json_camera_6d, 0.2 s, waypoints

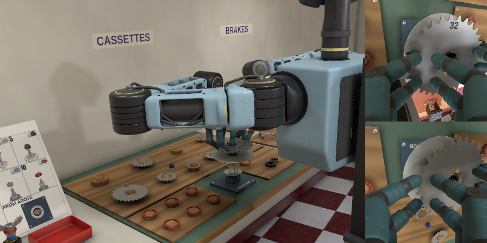R 194 45 1239, -22 98 -4, -59 -16 -79, 10, tips 18 -13 131, 19 13 131, -19 13 131, -19 -13 131. L 130 68 1164, 28 79 54, 57 -59 58, 10, tips 19 14 131, 19 -13 131, -19 -13 131, -19 13 131. Base. Camera 530, -4 -96 -27
{"right": {"position": [0.194, 0.045, 1.239], "rotation": [0.777, 0.146, -0.613, -0.592, -0.164, -0.789], "gripper": 0.010, "thumb": [0.018, -0.013, 0.131], "index": [0.019, 0.013, 0.131], "middle": [-0.019, 0.013, 0.131], "ring": [-0.019, -0.013, 0.131]}, "left": {"position": [0.130, 0.068, 1.164], "rotation": [-0.777, -0.148, 0.611, 0.565, -0.590, 0.576], "gripper": 0.010, "thumb": [0.019, 0.014, 0.131], "index": [0.019, -0.013, 0.131], "middle": [-0.019, -0.013, 0.131], "ring": [-0.019, 0.013, 0.131]}, "base": [0.000, 0.000, 0.000]}

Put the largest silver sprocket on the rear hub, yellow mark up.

{"right": {"position": [0.195, 0.047, 1.240], "rotation": [0.772, 0.144, -0.620, -0.600, -0.158, -0.784], "gripper": 0.010, "thumb": [0.018, -0.014, 0.131], "index": [0.019, 0.014, 0.131], "middle": [-0.019, 0.013, 0.131], "ring": [-0.019, -0.013, 0.131]}, "left": {"position": [0.130, 0.070, 1.165], "rotation": [-0.777, -0.147, 0.612, 0.566, -0.589, 0.577], "gripper": 0.010, "thumb": [0.019, 0.013, 0.131], "index": [0.019, -0.013, 0.131], "middle": [-0.019, -0.013, 0.131], "ring": [-0.019, 0.013, 0.131]}, "base": [0.000, 0.001, 0.001]}
